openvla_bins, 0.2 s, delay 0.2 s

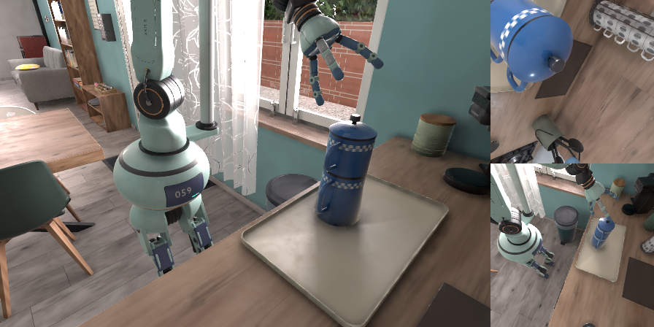R 215 -182 598, 46 88 -12, 42 -34 -84, 142, tips 0 -82 147, 71 41 146, -71 41 147. Base. Camera 463, 1 -88 -47

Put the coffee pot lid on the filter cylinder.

done
